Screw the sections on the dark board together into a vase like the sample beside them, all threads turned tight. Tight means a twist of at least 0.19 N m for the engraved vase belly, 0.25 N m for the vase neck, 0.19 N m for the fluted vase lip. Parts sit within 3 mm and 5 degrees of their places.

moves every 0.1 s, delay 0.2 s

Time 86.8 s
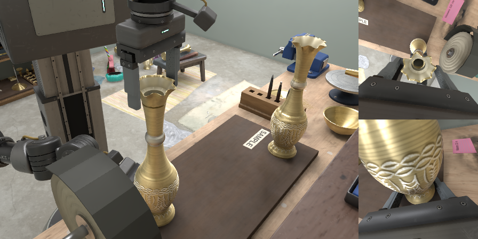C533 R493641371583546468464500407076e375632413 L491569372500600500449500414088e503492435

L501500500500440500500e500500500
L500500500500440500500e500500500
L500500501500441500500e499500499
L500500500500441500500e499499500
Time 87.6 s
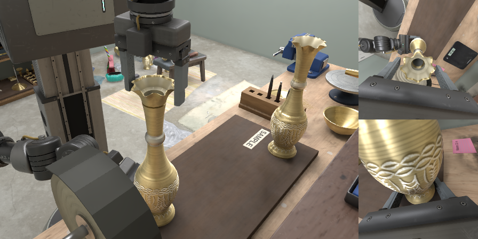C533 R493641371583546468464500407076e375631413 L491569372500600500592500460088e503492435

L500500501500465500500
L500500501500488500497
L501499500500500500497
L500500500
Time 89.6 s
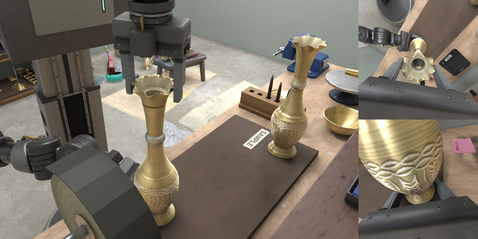C533 R493641371583546468464500407076e375632413 L491569372500600500591500458075e501489437

L500500500500559500497e499498501
L501500500500560500497e500499500
L501500500500560500497e500500500
L500500500500559500500e500500500
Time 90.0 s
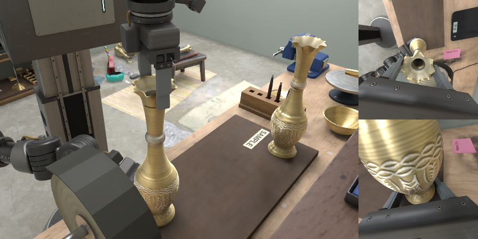C533 R493641371583546468464500407076e375632413 L491569372500600500530500405075e500486438

L500500500501559500497e500501500
L501500500501560500500e499500499
L501500500500560500500e499500500
L501500501500560500500e499500500
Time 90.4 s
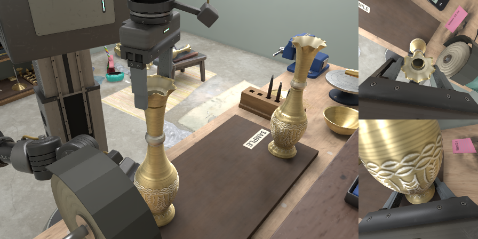C533 R493641371583546468464500407076e375631413 L491569372500600500448500414075e500486438

L500500501500560500500e500501499
L500500500500559499500e499500499
L500500500500559499500e498499500
L501500500500560500500e499500500
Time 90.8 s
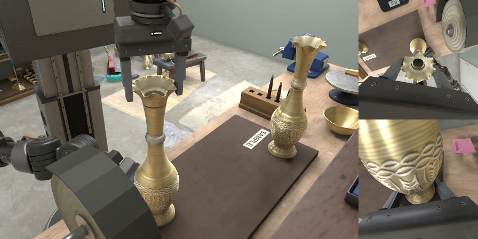C533 R493641371583545468464500407076e375631413 L491569372500600500400500492075e500486438

L501500500500559500500e499500500
L500500500500560500500e499500500
L500500500500560500497e499499500
L500500500500560500497e500500500
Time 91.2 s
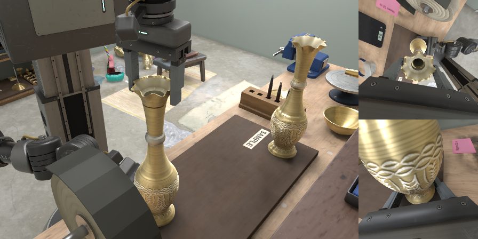C533 R493641371583546468464500407076e375632413 L491569372500600500421500561075e500486438

L500500500500559500500e499499501
L500500500500560500500
L500500500500556500513
L500500500500536500500
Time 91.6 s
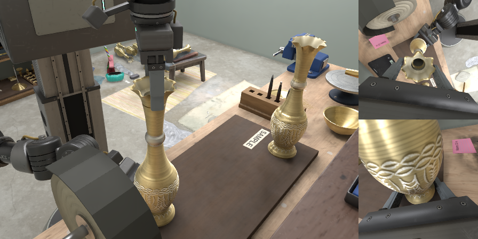C533 R493641371583545468464500407076e375631413 L491569372500600500493500600075e499486438

L500500500500514500500
hold
L501499500500496500500
L501499500500475500500
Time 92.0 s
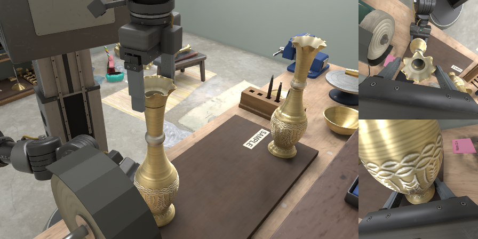C533 R493641371583545468464500407076e375631413 L491569372500600500545500589088e497484439

L500500500500452500500
L500501500500439500500
L500500500500437500500
L500500501500437500500
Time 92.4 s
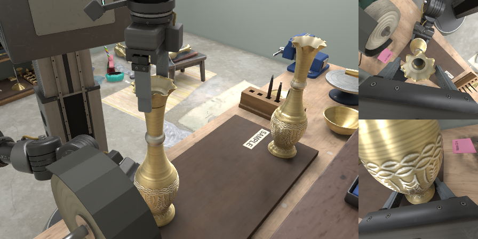C533 R493641371583546468464500407076e375631413 L491569372500600500502500600088e499486438

L500500501500437500500
L501500500500437500500
L501500500500437500500e504508496
L500500500500436500500e501503498
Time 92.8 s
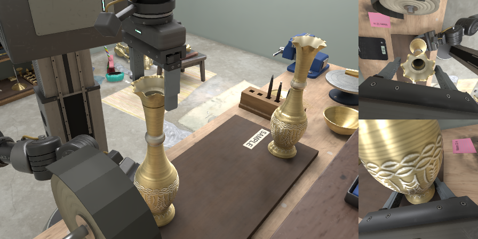C533 R493641371583546468464500407076e375631413 L491569372500600500424500565088e503491435

L499500501500436499500e500500500
L500500501500437499500e499500500
L500500500500437500500e499500500
L500500500500436500500e500500500
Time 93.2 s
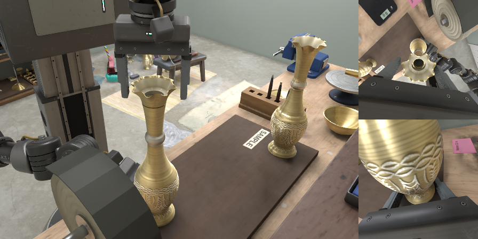C533 R493641371583546468464500407076e375631413 L491569372500600500400500491088e503492435

L500500500500437500500e500499500
L500500500500437500500e500499501
L501500500500436500500e500500500
L500500500500437500500e500501500
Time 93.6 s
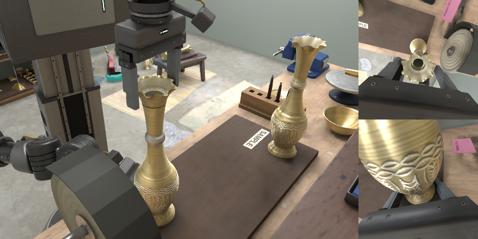C533 R493641371583546468464500407076e375631413 L491569372500600500444500417088e503492435

L500500500500437500500e500501500
L500500501500436500500e500501500
L500500501500436500500e500499500
L500500500500437500500e500499501
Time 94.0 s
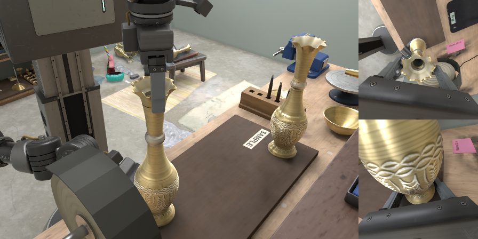C533 R493641371583546468464500407076e375631413 L491569372500600500530500405088e503492435

L501500500500437500500e500500500
L501500500500437500500e501501500
L500500500500437500500e500501500
L500500500500437500500
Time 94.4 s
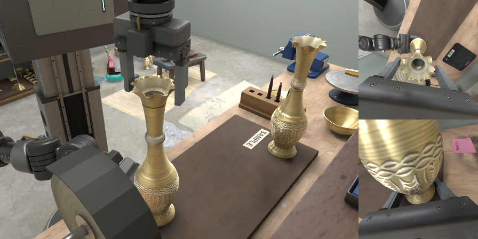C533 R493641371583546468464500407076e375631413 L491569372500600500593500464088e503492435

L500500500500441500497e503506498
L501500500500463500500
L500500500500487500497
L500500501500499500497
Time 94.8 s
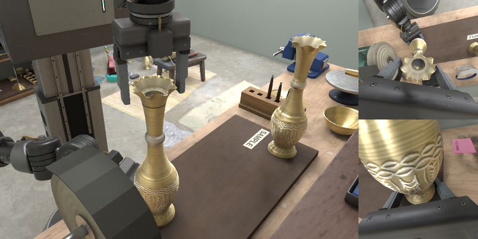C533 R493641371583546468464500407076e375631413 L491569372500600500587500549088e504494434

hold
L500500500500501500497
L500500500
L500500500500500500497
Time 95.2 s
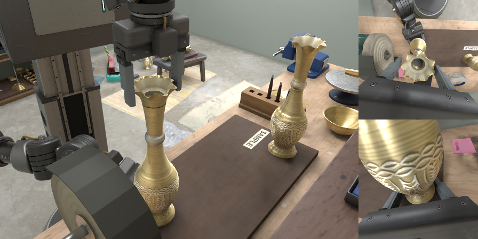C533 R493641371583546468464500407076e375631413 L491569372500600500581500559079e504494434

hold
L500500500500500500497
hold
L501500500500500500497
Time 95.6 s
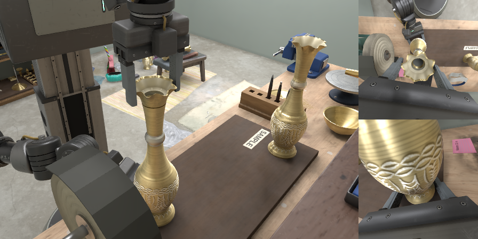C533 R493641371583546468464500407076e375631413 L491569372500600500581500559076e504494434

L501500500500500501497
L501500500500500501497
L500500500500504500497
L500500500499525500497
L500500500499548500497e497488507
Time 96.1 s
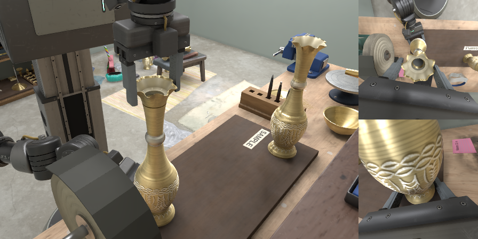C533 R493641371583546468464500407076e375631413 L491569372500600500581500558075e503494434

L501500500500560500500
L500500501500562500500
L501500500500562500497
L501500500500563500497
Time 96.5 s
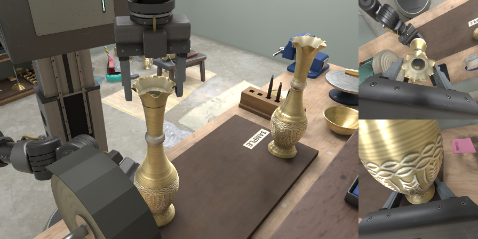C533 R493641371583546468464500407076e375632413 L491569372500600500600500507075e502491436

L501500500500562500497
L501500501500562500497e498497501
L501500500500563500500e501501499
L500500500500563500500e501502499
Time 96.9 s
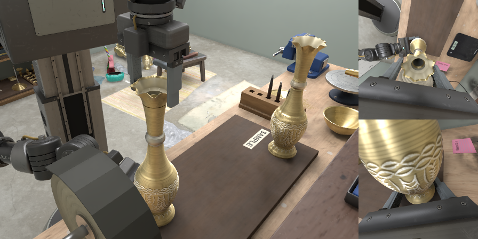C533 R493641371583546468464500407076e375632413 L491569372500600500569500427075e500486438

L500500500500563500497e499500500
L500500500500563500497e499499500
L501500500500563500500e500500500
L501500500500563500497e500500500
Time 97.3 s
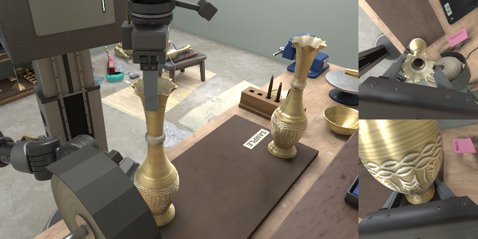C533 R493641371583545468464500407076e375632413 L491569372500600500486500401075e500487438

L501500500500563500500e500500500
L501500500500563500497e499499500
L500500500500563500500e500501499
L500500500500563500500e499500500
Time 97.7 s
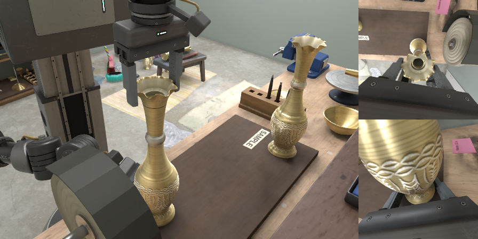C533 R493641371583546468464500407076e375631413 L491569372500600500409500458075e500486438

L500500500500563500500e498499500
L500500500500563500500e499499500
L500500500500563500500e500500500
L500500500500563500500e500501500
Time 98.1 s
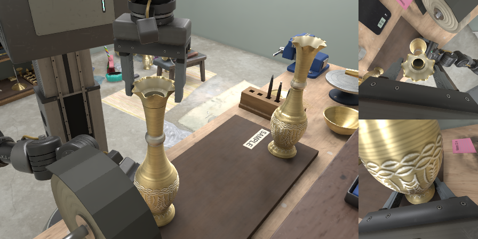C533 R493641371583545468464500407076e375631413 L491569372500600500410500544075e500486438

L500500500500563500500e500500501
L500500500500563500500e501501500
L500500500500563500500
L500500500500559500513e497496503
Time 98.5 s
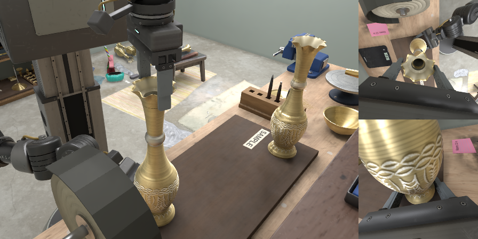C533 R493641371583545468464500407076e375631413 L491569372500600500478500598075e500486438

L500500500500538500500
L500500500500515500500
hold
hold
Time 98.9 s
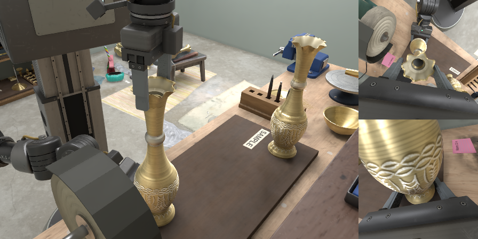C533 R493641371583545468464500407076e375632413 L491569372500600500541500591075e499485439

hold
L501500500500496500500
L501500500500478500500
L500500500500458500500
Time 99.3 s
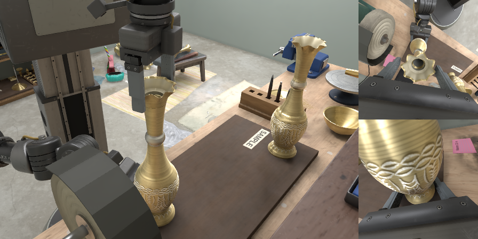C533 R493641371583545468464500407076e375632413 L491569372500600500543500590088e498485439

L500500500500448500500
L500500500500445500500
L500500500500445500500
L500500501500444500500
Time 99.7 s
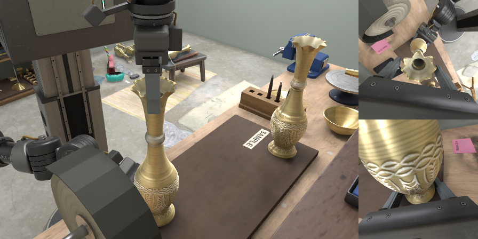C533 R493641371583546468464500407076e375632413 L491569372500600500487500599088e500488437

L500500501500445500500
L500500500500445500500e503505498
L500500500500445500500e500501499
L500500500500445500500e499499500
